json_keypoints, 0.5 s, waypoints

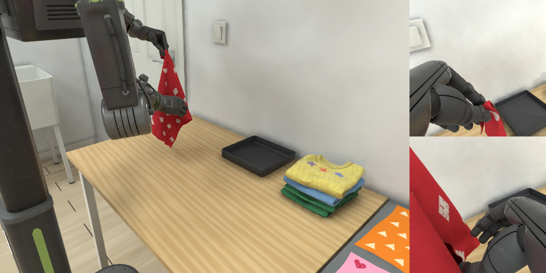R 431 51 960, 55 61 -58, 74 -67 0, 34, tips 12 16 104, 18 62 105, 3 62 105, -11 63 102, -23 64 92. L 438 102 1150, 6 -59 -80, -97 15 -18, 0, tips 13 -36 105, 17 -45 106, 3 -37 104, -11 -38 102, -23 -40 92. Base. Camera -179 -772 1311, 62 67 -42, 73 -68 -1
{"right": {"points": [365.5, -22.1, 1029.5, 411.3, 68.6, 960.3, 451.1, 32.7, 960.4], "thumb": [12.2, 16.1, 104.5], "index": [17.7, 62.2, 105.5], "middle": [2.9, 62.3, 105.0], "ring": [-11.0, 62.8, 102.2], "little": [-23.2, 64.3, 91.7]}, "left": {"points": [430.4, 172.6, 1246.9, 427.8, 103.1, 1148.7, 447.3, 100.1, 1152.3], "thumb": [13.0, -35.8, 105.4], "index": [17.5, -44.6, 106.2], "middle": [2.5, -37.1, 104.5], "ring": [-10.8, -38.0, 102.3], "little": [-23.3, -40.0, 91.9]}, "base": [0.0, 0.0, 0.000]}

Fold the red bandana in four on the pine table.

{"right": {"points": [367.8, -21.6, 1027.5, 413.5, 69.2, 958.3, 453.4, 33.2, 958.4], "thumb": [12.3, 15.9, 104.5], "little": [-23.2, 64.5, 91.7]}, "left": {"points": [430.8, 171.9, 1247.1, 427.9, 102.5, 1148.7, 447.7, 99.5, 1152.3], "thumb": [16.3, -65.5, 90.4], "index": [16.2, -27.2, 98.5], "middle": [4.6, -30.9, 100.6], "ring": [-10.8, -38.3, 102.3], "little": [-23.2, -40.6, 91.9]}, "base": [0.4, 0.0, 0.000]}
